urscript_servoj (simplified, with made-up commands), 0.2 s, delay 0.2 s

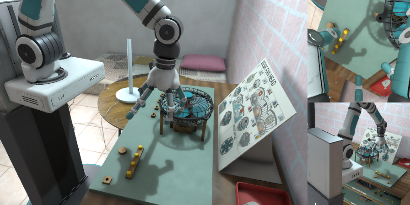R joints -7 16 115 -6 53 19, 508 31 185, -6 -9 -99, 99 -15 -5, 108, tips 0 -65 147, 113 -37 129, 35 49 147, -35 48 147, -113 -37 129. Torso joints 674. Base. Camera 731 -505 567, -35 78 -52, 91 41 0
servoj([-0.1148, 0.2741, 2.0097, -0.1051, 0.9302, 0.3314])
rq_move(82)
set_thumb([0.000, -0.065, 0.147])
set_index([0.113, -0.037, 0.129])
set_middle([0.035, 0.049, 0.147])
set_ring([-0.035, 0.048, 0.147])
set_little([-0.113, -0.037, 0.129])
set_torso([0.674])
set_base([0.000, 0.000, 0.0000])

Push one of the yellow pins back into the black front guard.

servoj([0.0599, 0.2822, 2.0843, -0.2139, 0.8698, 0.4229])
rq_move(131)
set_thumb([0.000, -0.053, 0.147])
set_middle([0.024, 0.034, 0.147])
set_ring([-0.024, 0.033, 0.147])
set_little([-0.113, -0.037, 0.130])
set_base([0.000, 0.000, -0.0001])
